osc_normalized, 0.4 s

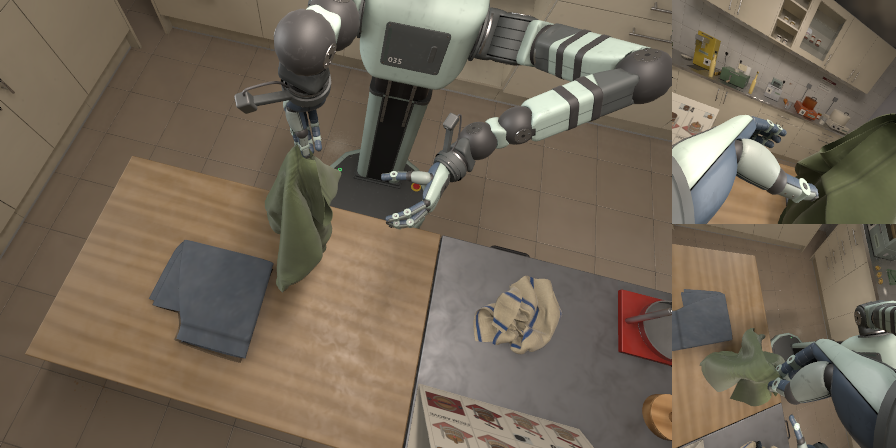R 553 -139 592, 45 26 -85, -74 -42 -52, 0, tips 13 32 104, 18 42 105, 3 38 105, -10 38 102. L 545 16 477, 28 -93 -24, -96 -29 1, 74, tips 13 4 104, 18 -83 106, 3 -82 105, -10 -83 102. Base. Camera 889 -22 1142, -37 -6 -93, -24 97 3

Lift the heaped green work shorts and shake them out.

[-0.003, -0.005, 0.002, 0.000, 0.000, 0.000, 1.00, 0.000, 0.000, 0.000, 0.000, 0.000, 0.000, 0.000, 0.000, 0.000, 0.000, 0.000, 0.000, 0.233, -0.062, 0.024, -0.019, -0.014, -0.274, -0.83, 0.000, 0.000, 0.000, 0.000, 0.000, 0.000, 0.000, 0.000, 0.000, 0.000, 0.000, 0.000, 0.000, 0.000, 0.000]
